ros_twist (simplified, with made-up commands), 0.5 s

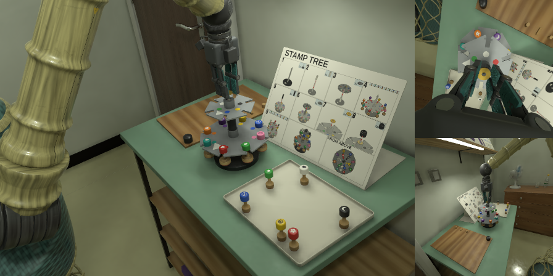R 698 -175 246, 0 0 -100, 99 -12 0, 22. Base. Camera -14 -983 779, 51 67 -54, 73 -67 -15

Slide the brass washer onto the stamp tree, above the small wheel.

twist: {linear: {x: 0.000, y: -0.001, z: -0.012}, angular: {x: 0.03, y: -0.02, z: 0.00}}
gripper: {position: 0.000}
cmd_vel: {linear: {x: 0.000, y: 0.000}, angular: {z: 0.000}}
